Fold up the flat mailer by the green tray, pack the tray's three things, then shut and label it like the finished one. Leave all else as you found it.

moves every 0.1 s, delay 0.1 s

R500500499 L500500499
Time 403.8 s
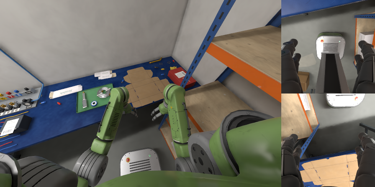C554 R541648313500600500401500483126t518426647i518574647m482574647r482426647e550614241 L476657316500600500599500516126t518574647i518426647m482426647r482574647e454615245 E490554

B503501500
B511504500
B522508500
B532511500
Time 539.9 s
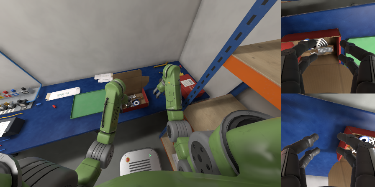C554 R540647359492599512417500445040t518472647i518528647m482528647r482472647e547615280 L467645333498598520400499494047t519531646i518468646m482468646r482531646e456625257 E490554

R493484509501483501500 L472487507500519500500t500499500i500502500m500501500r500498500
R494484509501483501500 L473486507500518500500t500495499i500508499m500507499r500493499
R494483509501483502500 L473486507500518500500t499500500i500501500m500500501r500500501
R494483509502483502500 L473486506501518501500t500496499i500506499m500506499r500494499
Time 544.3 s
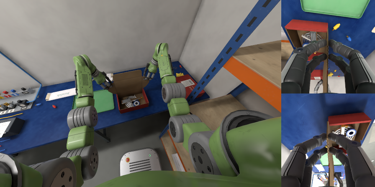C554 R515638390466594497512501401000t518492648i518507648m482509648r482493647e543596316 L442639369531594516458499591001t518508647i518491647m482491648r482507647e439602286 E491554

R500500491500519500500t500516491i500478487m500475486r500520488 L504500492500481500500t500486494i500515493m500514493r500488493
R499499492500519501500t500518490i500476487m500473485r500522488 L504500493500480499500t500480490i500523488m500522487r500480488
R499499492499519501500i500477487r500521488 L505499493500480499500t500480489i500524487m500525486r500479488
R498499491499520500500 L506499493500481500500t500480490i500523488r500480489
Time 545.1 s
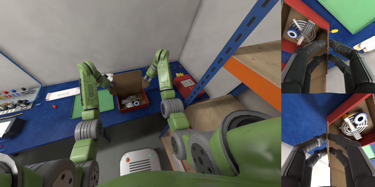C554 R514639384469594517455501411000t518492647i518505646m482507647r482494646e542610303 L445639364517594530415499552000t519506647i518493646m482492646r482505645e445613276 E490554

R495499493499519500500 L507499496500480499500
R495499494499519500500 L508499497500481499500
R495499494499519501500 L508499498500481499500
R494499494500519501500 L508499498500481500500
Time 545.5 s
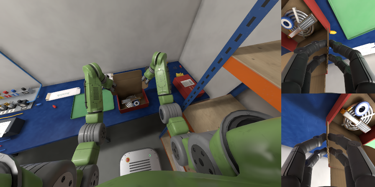C554 R513639383475594524434501425000t518492647i518505646m482507647r482493646e541613300 L448639364509594534404500528000t519506647i518493646m482492646r482505645e447615274 E490554

R494499493501519501500 L508500497501481500500
R494500492502519501500 L508500496502481500500
R494501490503519501500 L509500495504481500500
R494501489504519502500 L509501494506481500500
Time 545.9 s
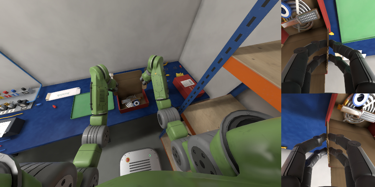C554 R511639380482593533413501451000t518492646i518505646m482506647r482493646e538619293 L451639362498593537400499496000t519506647i518493646m482492646r482506645e452618271 E490554

R495502488506518504500 L509502492507482500500
R496503487508517504500 L510504491509483501500
R498506485510513504500 L510506488511486502500
R501510482514508505500 L509510484514492503500
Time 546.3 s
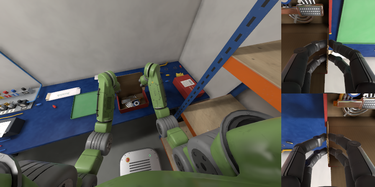C554 R509640376487588545404500472000t518492646i518505646m482506647r482493646e537624286 L454640360487588545404500473000t519506647i518493646m482492646r482506646e454623266 E490554

R503514478517504506500 L508514480517496504500
R505518477518501506500 L507518477519499504500
R505522478518500506500 L506522478519500505500i500523488r500481490
R505524480518499506500 L506524480519500505500
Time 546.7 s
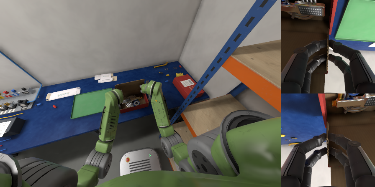C554 R511647367482570569403498478000t518492646i518505646m482506646r482493646e545639260 L457647351479570568405503468000t518506647i518493646m482492646r482505645e453636241 E490554

R504526482518499505500i500478488m500476487 L505526482519501506500
R504527485519499504500 L504527484518502506500
R504528487519498504500 L503528487517502506500
R503529489518498503500 L502529489517502507500
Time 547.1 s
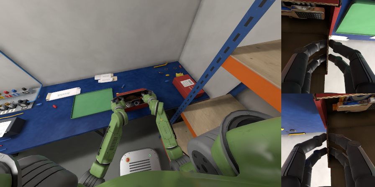C554 R513656361477546586403497475000t518492646i518506646m482506646r482493645e554642237 L459656346474546585405503470000t518506647i518493646m482492646r482505645e446640222 E490554

R502524492513499502500 L501525492513502506500
R501515496506499501500 L501515496
hold
Lt500480489i500524486m500522488
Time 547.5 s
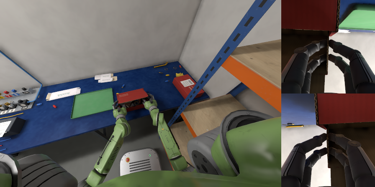C554 R514660359475532591404498474000t518492646i518506647m482506646r482493645e556641230 L459661343474533591404502472000t518506647i518493646m482493646r482506645e443641217 E490554

R499504500
Rt500518490i500477486m500477487r500521489
hold
L499504500498500500500
R500500500500500500500 Lr500482491
hold
L500505500
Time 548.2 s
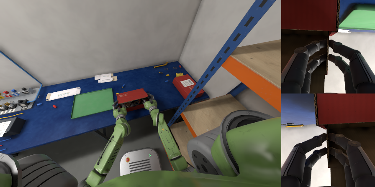C554 R514660359474531591404498474000t518492646i518506646m482506646r482493645e556641230 L459660343474533591404502472000t518506647i518493646m482493646r482506645e443641217 E490554

hold
Rt500511495i500486493m500486494r500513495
Rt500502499i500497499m500497499r500502499
Rt500499500i500501500m500501500r500499500
Rt500499500i500501500m500501500r500499500
Rt500499500i500502500m500502500r500499500
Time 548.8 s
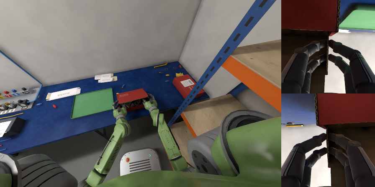C554 R514660359474532591404498474000t518490647i518506647m482507646r482491646e556641230 L459661343474533591404502472000t518506647i518493646m482493646r482506645e443641217 E490554

Rt500499499i500503500m500502500r500498500
Rt500494499i500509500m500508500r500493500
Rt500494499r500491500 Li500525485m500521489r500483492
Rr500494501
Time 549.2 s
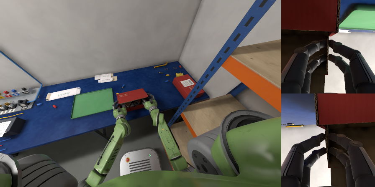C554 R514660359475532591404498474010t518486647i518512647m482512646r482487646e556641230 L459661343474533591404502472000t518506647i518493646m482493646r482506645e443641217 E490554

Rt500499500r500499501
Rt500501500
hold
R501499496499500499500
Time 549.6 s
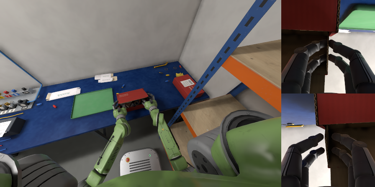C554 R514660359475532591404498474016t518484646i518516647m482516647r482484647e556641230 L459661343474533591404502472000t518506647i518493646m482493646r482506645e443641217 E490554

R504497485498500499500
R507494475
R508491472
R507490474497500499500
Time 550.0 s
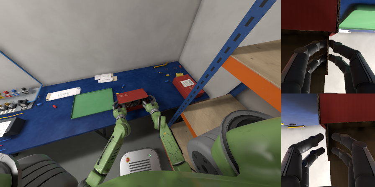C554 R516659351475534590404498474016t518484646i518516647m482516647r482484647e559639225 L459661343474533591404502472000t518506647i518493646m482493646r482506645e443641217 E490554

R505491479490499497500
R503491483485499495500
R502491484483499494500
R499487484482499494500 Li500526484r500484493
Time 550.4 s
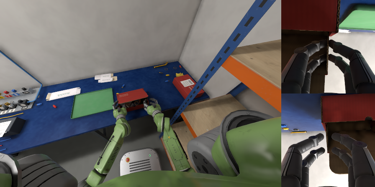C554 R518655342476549584404499473016t518484646i518516647m482516647r482484647e562636219 L459661343474533591404502472000t518506647i518493646m482493646r482506645e443641217 E490554

R495481486481498495500
R491474488481498496500
R486469489480498496500
R481468492480498497500
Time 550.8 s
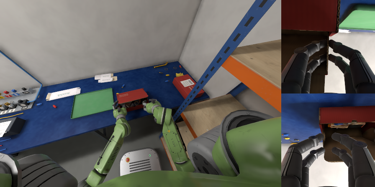C554 R515645335479574564404498471016t518484646i518516647m482516647r482484647e557636234 L459661343474533591404502472000t518506647i518493646m482493646r482506645e443641217 E490554

R475470500480498498500
R469477507481497498500
R464490513482497499500
R468502513485499499500
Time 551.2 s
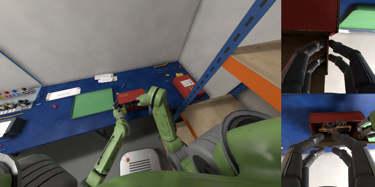C554 R502636336479589540405492469016t518484646i518516647m482516647r482484647e544628259 L459661343474533591404502472000t518506647i518493646m482493646r482506645e443641217 E490554

R483509507492499499500
R496510501
R501506499500500501500
hold
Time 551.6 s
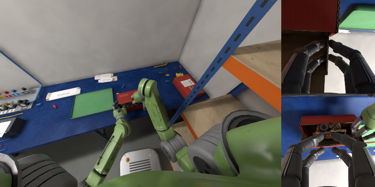C554 R498639337480592533405491469016t518484646i518516647m482516647r482485647e542627263 L459661343474533591404502472000t518506647i518493646m482493646r482506645e443641217 E490554

Rr500499500
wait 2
Rr500498500 Li499526483m499520490r499485494
R500501501
hold
Rr500498501
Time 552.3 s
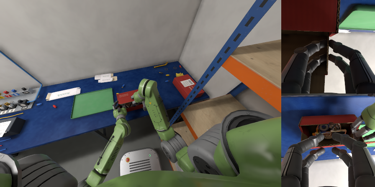C554 R498640338480592533405490469016t518484646i518516647m482516647r482484646e542627263 L459661343474533591404502472000t518506647i518493646m482493646r482506645e443641217 E490554

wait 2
L500500500500500500500
R501501500
Rr500498501
hold
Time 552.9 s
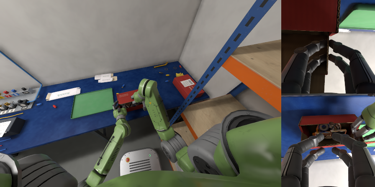C554 R498640338480592533405490469016t518484646i518516647m482516647r482485646e542627263 L459661343474531591404502472000t518506647i518493646m482493646r482506645e443641216 E490554

Rt500503500i500496500m500497500r500501501 Lt500485493i499519489m499514494r499489496
Rt500504500i500494500m500495500r500504501 Lt500496498i500506497m500504498r500497499
Rt500505500 Lt500501500i500499500m500499500r500501500
Rt500504500i500494500m500495500r500505500 Lt500501500i500499500m500499500r500501500
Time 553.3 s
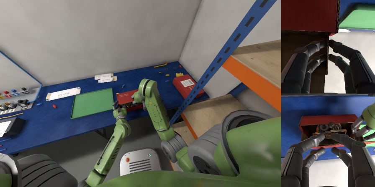C554 R498640338480592533405490469009t518487646i518512647m482513647r482486647e542627263 L459661343474532591404502472000t518507647i518492646m482492646r482507646e443641217 E490554

Rt500504500i500494499m500495500r500506499 Lt500501500i500498500m500498500r500502500
Rt500504500i500494499m500495500r500506499 Lt500501499i500498500m500498500r500502500
Rt500504500i500496500m500495500r500506500 Lt500507499i500494500m500494500r500506500
Rt500504500m500496500 Lt500513498i500488500m500488500r500512500
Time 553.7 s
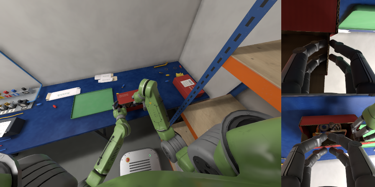C554 R498640338480592533405490469000t518492647i518506646m482508647r482492646e542627263 L459661343474533591404502472004t518510647i518490646m482490646r482509646e443641217 E490554

Rt500505498i500493497m500493497r500507497 Lt500515499i500487501m500487501r500513501
Rt500516492i500477487m500477487r500522488 Lt500509500i500491501m500492501
Rt500509496i500486494m500487494r500512494 Lt500502500
Rt500503499i500494498m500494498r500505498 Lm500499500r500502500
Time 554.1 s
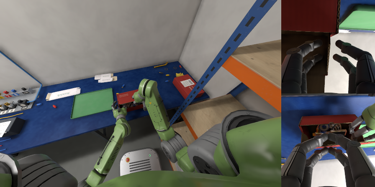C554 R498640338480592533405490469000t518494646i518505646m482506646r482495646e542627263 L459661343474533591404502472029t518524646i518479647m482478647r482521647e443641217 E490554

Ri500495498m500495498r500504498 Lt500499500
Rt500503498
Rt500503498r500504498 L501499496
Rm500495497 L504496486498500500500
Ri500495498 L507493476
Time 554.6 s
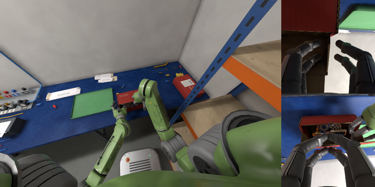C554 R498640338480592533405490469000t518493646i518505647m482506647r482494646e542627263 L460661342474533591404502472029t518523646i518478647m482477647r482523647e441640215 E490554

Rr500504498 L508491472
L507490473499500500500
Rt500503498 L507490478492500498500
Rm500496498 L506491482485500496500
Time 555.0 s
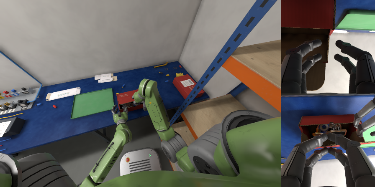C554 R498640338480592533405490469000t518493646i518505647m482506646r482493646e542627263 L463657332474535590404501472029t518523646i518478647m482477647r482523647e436638212 E490554

L507490485483501496500
Rt500503499i500496498r500504498 L507488486482501496500
L506484488482500495500
L505479490482500495500
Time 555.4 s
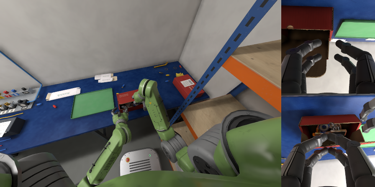C554 R498640338480592533405490469000t518492646i518505647m482506646r482494646e542627263 L465653324478560577404500472029t518523646i518478647m482477647r482523647e438636215 E490554

L504474492482501495500
L504471496482501494500
L501472505482501494500
R500501498499500500500t500502498 L498474516482501494500
